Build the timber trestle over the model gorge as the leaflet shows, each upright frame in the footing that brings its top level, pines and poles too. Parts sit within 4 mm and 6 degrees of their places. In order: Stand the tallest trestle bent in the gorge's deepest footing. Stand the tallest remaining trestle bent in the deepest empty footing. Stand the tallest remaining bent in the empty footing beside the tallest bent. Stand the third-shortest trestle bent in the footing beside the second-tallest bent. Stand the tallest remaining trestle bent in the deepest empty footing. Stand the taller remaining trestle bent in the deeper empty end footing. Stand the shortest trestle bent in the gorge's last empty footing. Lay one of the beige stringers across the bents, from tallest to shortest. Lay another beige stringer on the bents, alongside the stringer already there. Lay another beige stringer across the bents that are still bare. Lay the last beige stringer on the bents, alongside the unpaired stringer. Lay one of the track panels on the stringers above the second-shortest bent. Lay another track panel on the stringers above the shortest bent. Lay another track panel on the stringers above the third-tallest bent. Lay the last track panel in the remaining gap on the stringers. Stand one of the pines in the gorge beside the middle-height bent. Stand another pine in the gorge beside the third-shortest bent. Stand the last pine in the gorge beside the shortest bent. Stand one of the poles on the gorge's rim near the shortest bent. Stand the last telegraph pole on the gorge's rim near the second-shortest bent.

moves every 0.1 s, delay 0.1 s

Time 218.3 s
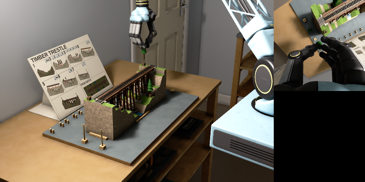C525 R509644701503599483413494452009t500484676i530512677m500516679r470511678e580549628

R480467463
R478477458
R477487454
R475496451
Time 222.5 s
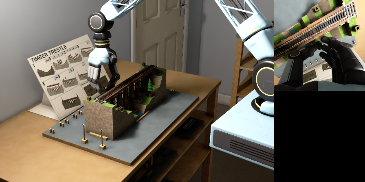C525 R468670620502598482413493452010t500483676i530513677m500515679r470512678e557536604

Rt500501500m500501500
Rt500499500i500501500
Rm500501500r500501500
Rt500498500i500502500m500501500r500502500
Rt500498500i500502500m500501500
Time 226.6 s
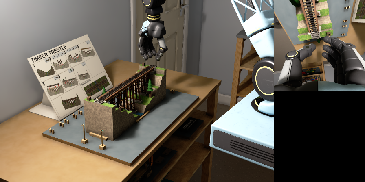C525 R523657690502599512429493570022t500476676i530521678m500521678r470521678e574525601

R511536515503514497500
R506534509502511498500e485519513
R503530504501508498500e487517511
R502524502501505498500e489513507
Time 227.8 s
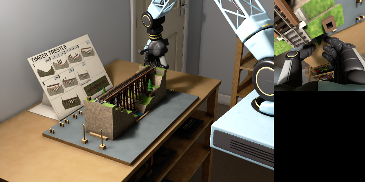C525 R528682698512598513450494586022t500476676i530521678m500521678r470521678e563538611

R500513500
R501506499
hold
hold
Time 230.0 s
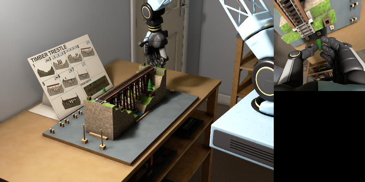C525 R528667696511598515445494583010t500484676i530512677m500517678r470514677e567532605

R491453477500493500500
R489457471499493500500
R486465464499492499500
R483473459500492499500
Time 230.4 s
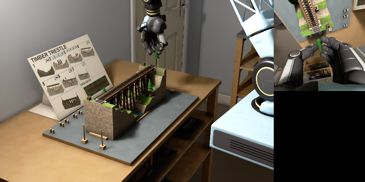C525 R524647686509598516436493577009t500484675i530512677m500517678r470514677e573520593

R480481454499492499500
R480488452499492500500
R480496451499492500500
R479501450499491500500
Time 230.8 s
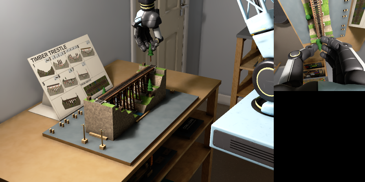C525 R516638667507598517427493568009t500484675i530512677m500517678r470514677e576512580

R479505450500491500500
R480507451500492500500
R480509451499492500500
R479511452499492500500
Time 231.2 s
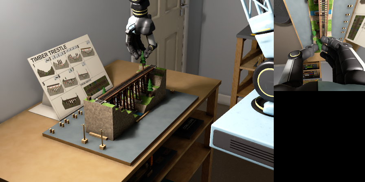C525 R507640645505598518419493558009t500484675i530512677m500517678r470514677e576508570

R480512452499492500500
R480511451500492500500
R480510451500492500500
R479510452499492500500e495500491
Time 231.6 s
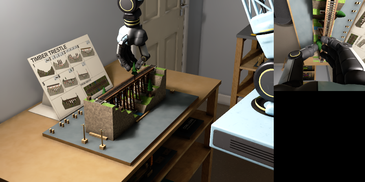C525 R498645624503598519412494548009t500484675i530512677m500517678r470514677e574507563

R480510453499493500500e493501492
R482511456500494500500e491501491
R485513462500495500500
R488515471499496500500
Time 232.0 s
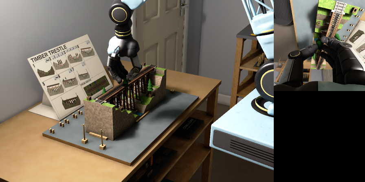C525 R489649604501598519408494538009t500484675i530512677m500517678r470514677e570507559

R492517482499497501500
R496517490
R499510496
R500503500
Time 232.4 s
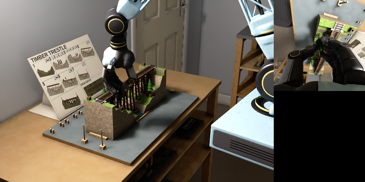C525 R485657595500598519406494534009t500484675i530512677m500517678r470514677e565509558

hold
hold
R501501499500500501500
R502502499500500502500
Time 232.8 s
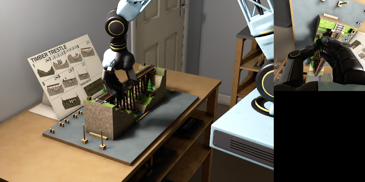C525 R485657595500598519406493534009t500484675i530512677m500517678r470514677e565509558

R502503500
R501504500
R500505500
R500504500
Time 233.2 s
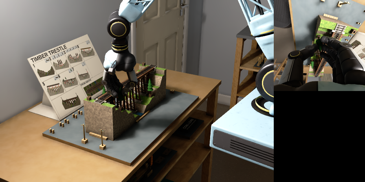C525 R486659594498598519406492534009t500484675i530512677m500517678r470514677e565509558

hold
R500501500
hold
hold
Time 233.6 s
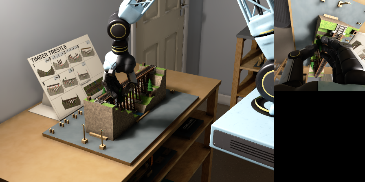C525 R486660594498598519406492534009t500484675i530512677m500517678r470514677e564509558

R500502500
R500505500t500501500
R500506500r500501500
R500505500
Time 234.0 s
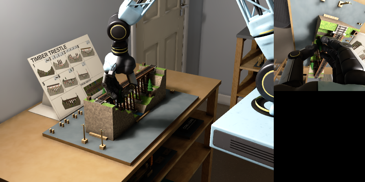C525 R486661594498598519406492534010t500484676i530512677m500517678r470514677e564510559

hold
R500501500i500501500
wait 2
Rt500501499m500498499
Rt500501500m500499500
Rt500499500m500501500
Rr500501500
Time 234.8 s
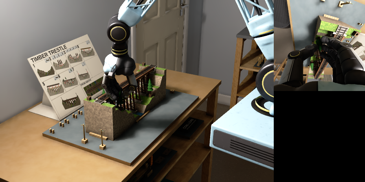C525 R486662594498598519406492534010t500483676i530513677m500516678r470515678e563510559

Rt500498500i500501500m500501500r500502500
Ri500502500m500501500
Rt500496500i500504500m500503500r500504500
Ri500504500m500504500r500503500
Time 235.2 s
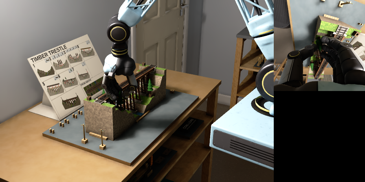C525 R486662594498598519406492534013t500482676i530513677m500518678r470516678e563510559

Rt500497500i500504500m500503500
Rt500498500i500503501m500501500
Ri500503501m500499500r500501501
hold
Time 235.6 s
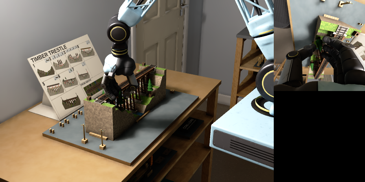C525 R486662594498598519406492534020t500478676i530519678m500521678r470519678e563510559

Rr500501500
R501499500
R500498500
R500492500
R499486500500502500500
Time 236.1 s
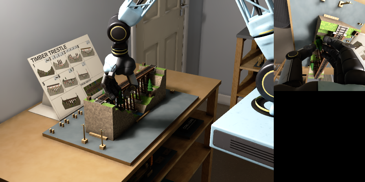C525 R486662594498598519406492534019t500478676i530520678m500520678r470520678e563510559

R496483497499508500500
R491485495499514501500
R487489493499517502500
R486494492499518501500
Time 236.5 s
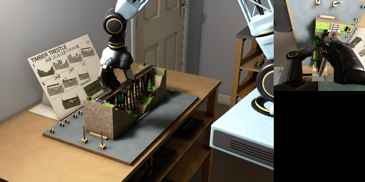C525 R483655593500598518412491548019t500478676i530520678m500520678r470520678e565509557

R485497492499518501500
R485499492499518502500
R486499492499518502500
R487499492500517502500
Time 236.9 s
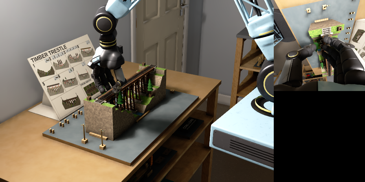C525 R477654589502599516429490570019t500478676i530520678m500520678r470520678e561510555

R486500493500517502500
R487500492500518502500
R488500493500518502500
R488500493500518503500
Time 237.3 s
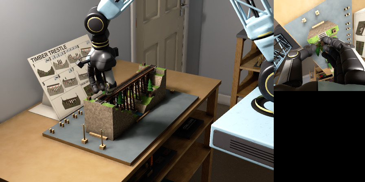C525 R471654586503599515451489586019t500478676i530520678m500520678r470520678e556512552

R487500493500517503500
R488501492500517502500
R487501492500518502500
R487502492501518502500
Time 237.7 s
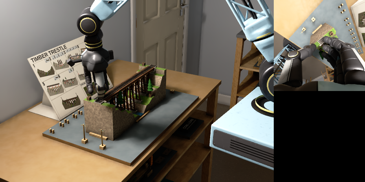C525 R466654582504599513476488596019t500478676i530520678m500520678r470520678e552514550

R488503493501518502500
R488505493501517502500
R488506493501517502500
R488507493501518502500
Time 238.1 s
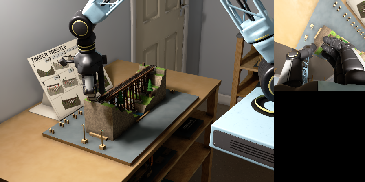C525 R460656579505599513503487599019t500478676i530520678m500520678r470520678e547517546

R489510493501518502500
R489511493501517502500
R490514494502517502500
R490516494502517501500
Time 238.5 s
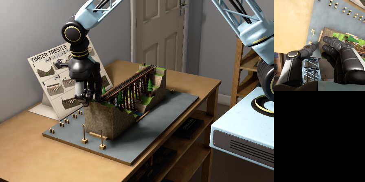C525 R455660576506599513530486594019t500478676i530520678m500520678r470520678e540521543

R491520495501516501500
R492524495501513501500e483514498
R495529497501507501500
R496530498
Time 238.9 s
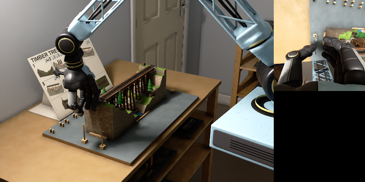C525 R451669574508599514549484586019t500478676i530520678m500520678r470520678e533527540

R497527499
R499520500
R500511500
hold
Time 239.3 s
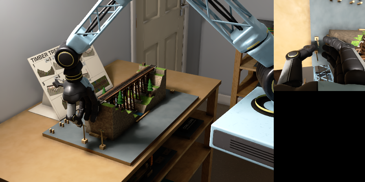C525 R450680573508599514550484585019t500478676i530520678m500520678r470520678e527533540

hold
hold
hold
R500508500t500502500i500498500m500498500r500499500
R500516499499501500500i500499500m500499500r500500501
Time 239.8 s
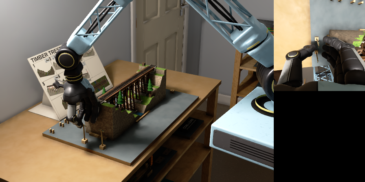C525 R450681573507599514550485585019t500478676i530520678m500520678r470520678e526533540

R500517499t500502499r500499500
R500511500t500502500i500498500m500498500r500498500
R501505500i500499500r500499500
Rt500502500r500499500
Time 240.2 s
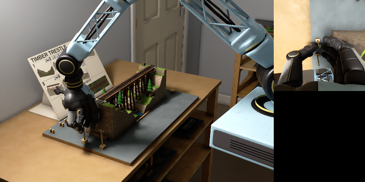C525 R450687573508599513550485585015t500480676i530518678m500518678r470519678e523536541

Rt500501500
Rr500498500
Rt500501500i500498500m500498500
Rt500505500i500495500m500495500r500495500
Rm500495500r500495500
Rt500505500i500495500m500495500r500495500
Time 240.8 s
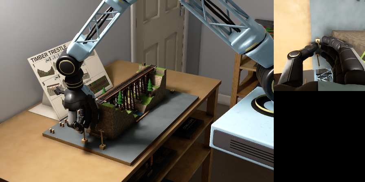C525 R450687573507599513550485585008t500483676i530515678m500515678r470516678e523537541

Rt500505500i500495500m500495500r500495500
Rt500505500i500495500m500495500r500495500
Rt500499500i500495500m500499500r500495500
Rt500502498i500500499m500497498r500500499
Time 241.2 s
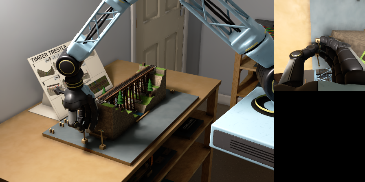C525 R450687573507599513550485585002t500487676i530509678m500512679r470510678e523537541

R500499500t500503498i500500499m500496498r500500499
R500493500t500504498m500497498
R500484500t500505499i500499500m500496499r500499500
R501476501
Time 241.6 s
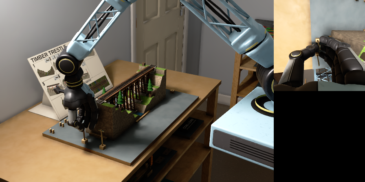C525 R450685573507599513550485585002t500487675i530509677m500512678r470509677e524536541

R501470502t500504499
R501462504m500495498
R502456507
R503451512
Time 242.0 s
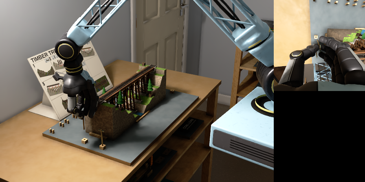C525 R451670574507599513550485585001t500488676i530508677m500512679r470508677e530529540

R504451517
R505454523
R506460527
R506467527
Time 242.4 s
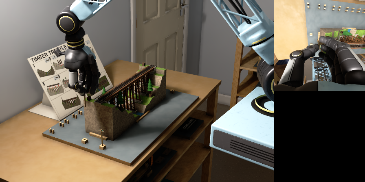C525 R453650582507599513550485585001t500488676i530508677m500512679r470508677e540521542

R505474524501500500500
R503486518
R503497512
R502502507500500499500
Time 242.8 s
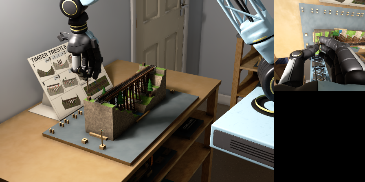C525 R455641592506599514550485585001t500488676i530508677m500512679r470508677e545518545

hold
hold
hold
R499509499500501500500
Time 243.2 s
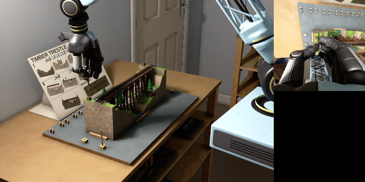C525 R455641593507599513550485585001t500488676i530508677m500512679r470508677e544518545

R499516498499503500500
R499514499
R500508500
R501504500500500501500
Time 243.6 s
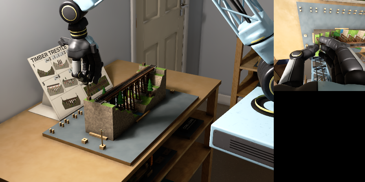C525 R454646592508599512552485584001t500488676i530508677m500512679r470508677e542520546

R500504500
R500502500
hold
hold
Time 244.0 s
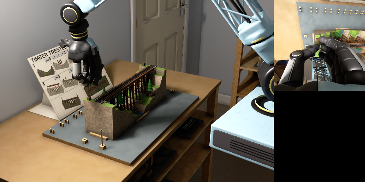C525 R454648592507599512553486584001t500488676i530508677m500512679r470508677e542520546

hold
R500503501
R500505501t500502499
R500506500i500501500r500501500
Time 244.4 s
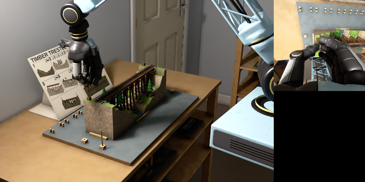C525 R455648592507599512553486584001t500488676i530508677m500512679r470508677e541521546

R500505500
Rt500502499
hold
hold
Rt500501500m500498499
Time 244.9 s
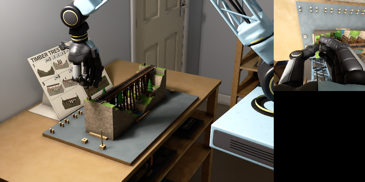C525 R454650592507599512553486584001t500487676i530509677m500512679r470509677e541521546

Rt500501500m500500501
Rt500499500m500501500
Ri500501500r500501500
Rt500498500i500502500m500501499r500502500
Rt500498500i500503500r500503500
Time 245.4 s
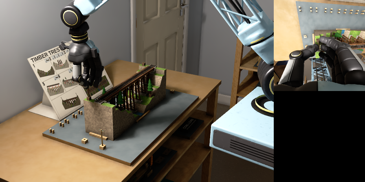C525 R454650592507599512553486584004t500486676i530509677m500513679r470509677e541521546

Rt500495500i500506500m500505500r500506500
Ri500506501m500504500
Rr500505501
Rt500498500
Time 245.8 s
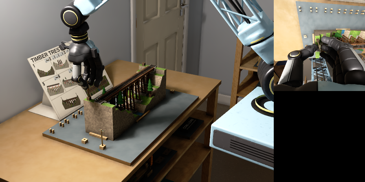C525 R454650592507599512553486584011t500482676i530515678m500517679r470515677e541521546

Ri500502500
Rr500501500
hold
Rm500499500
R501496500
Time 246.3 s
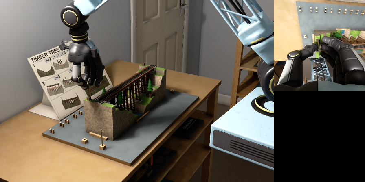C525 R454650592507599512553486584013t500481676i530517678m500518679r470517678e541521546

R501489500
R501483498
R503478495
R507480487
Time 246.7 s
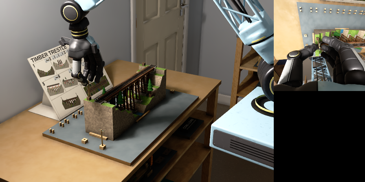C525 R455645592507599512553486584012t500481676i530517678m500517679r470517678e543520546

R512487475e517487491
R517497466500499499500e517488488
R519507461e515490485
R518518461500499500500e510493486
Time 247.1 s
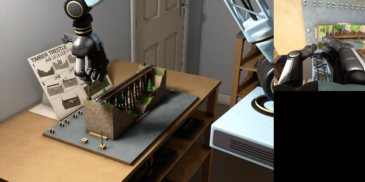C525 R461641580507599513552486584012t500481676i530517678m500517679r470517678e550514542

R516527464
R514535471
R510542479500499499500
R507544486
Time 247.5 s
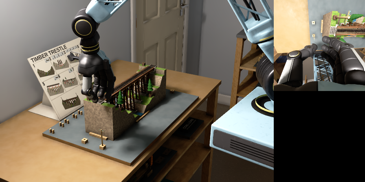C525 R467654566507599513551485585012t500481676i530517678m500517679r470517678e551513536

R504543492
R503539496
R502535498
R501528499500499501500
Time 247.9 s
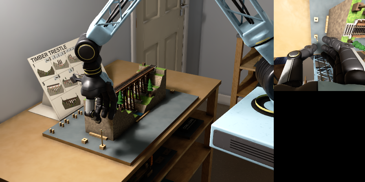C525 R469672563508599513551485585012t500481676i530517678m500517679r470517678e542519534

R500522500
R500514500
R500506500
hold
